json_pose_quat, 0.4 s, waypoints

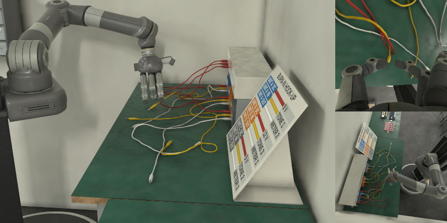R 527 -25 53, 3 -24 -97, -46 -87 20, 15, tips 0 -20 158, 30 123 159, 0 18 160, -30 122 159. Base. Camera -120 -1391 560, 43 83 -35, 89 -46 0
{"arm": {"position": [0.527, -0.025, 0.053], "rotation": [0.112, 0.965, -0.233, 0.044], "gripper": 0.015, "thumb": [0.000, -0.020, 0.158], "index": [0.030, 0.123, 0.159], "middle": [0.000, 0.018, 0.160], "ring": [-0.030, 0.122, 0.159]}, "base": [0.000, 0.000, 0.000]}

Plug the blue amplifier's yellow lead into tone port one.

{"arm": {"position": [0.526, -0.026, 0.021], "rotation": [0.111, 0.969, -0.218, 0.044], "gripper": 0.016, "index": [0.030, 0.125, 0.156], "ring": [-0.030, 0.126, 0.156]}}
